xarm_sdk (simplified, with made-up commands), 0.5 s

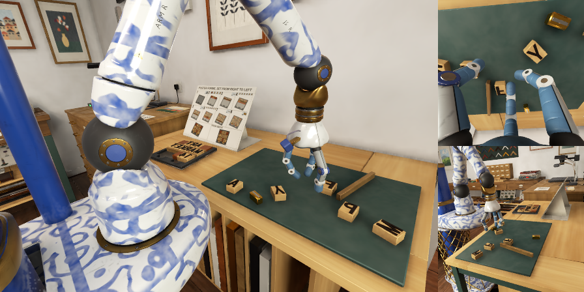R 434 -160 91, 5 2 -100, 52 85 4, 44, tips 0 -58 147, 14 8 147, -14 8 147. Base. Camera -40 -371 372, 62 70 -36, 73 -68 -7
arm.set_servo_cartesian([433.6, -159.5, 91.3, 177.6, 2.2, 148.2])
arm.set_gripper_position(260)
arm.move_thumb(0.0, -57.8, 146.6)
arm.move_index(13.6, 7.9, 147.0)
arm.move_middle(-13.6, 7.8, 146.7)
base.move(0.0, 0.0, 0.0)

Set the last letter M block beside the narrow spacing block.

arm.set_servo_cartesian([442.7, -290.1, 80.4, 179.6, 1.1, 160.8])
arm.set_gripper_position(263)
arm.move_thumb(0.0, -57.9, 146.6)
arm.move_index(13.7, 7.4, 147.1)
arm.move_middle(-13.7, 7.9, 146.7)
base.move(0.1, -0.1, 0.0)
